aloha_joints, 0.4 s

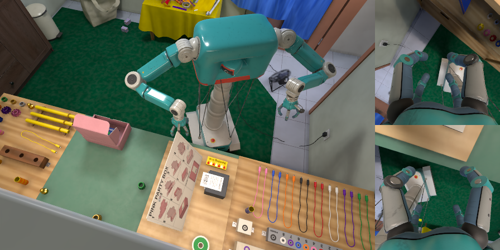R joints 10 68 -26 130 -118 89 15, 308 -361 77, 6 2 -100, -82 -56 -6, 107, tips 0 -60 123, 60 0 123, 0 61 123, -60 0 123. L joints 38 56 -40 135 -128 106 33, 377 270 153, 29 10 -95, 79 -59 18, 54, tips 0 34 123, 33 0 123, 0 -33 123, -34 0 124. Torso joints 473. Base. Camera 901 -441 1253, -46 10 -88, 19 98 1
[0.655, 0.975, -0.703, 2.348, -2.227, 1.843, 0.568, 0.42, 0.000, 0.034, 0.123, 0.033, 0.000, 0.123, 0.000, -0.033, 0.123, -0.034, 0.000, 0.124, 0.177, 1.195, -0.445, 2.271, -2.060, 1.549, 0.259, 0.85, 0.000, -0.060, 0.123, 0.060, 0.000, 0.123, 0.000, 0.061, 0.123, -0.060, 0.000, 0.123, 0.473, 0.000, 0.000, 0.000]

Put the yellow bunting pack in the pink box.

[0.655, 0.975, -0.704, 2.348, -2.228, 1.843, 0.568, 0.42, 0.000, 0.033, 0.123, 0.034, 0.000, 0.123, 0.000, -0.033, 0.123, -0.034, 0.000, 0.124, 0.494, 0.985, -0.677, 2.173, -2.070, 1.681, -0.009, 0.85, 0.000, -0.060, 0.123, 0.060, 0.000, 0.123, 0.000, 0.061, 0.123, -0.061, 0.000, 0.123, 0.473, 0.000, 0.000, 0.000]
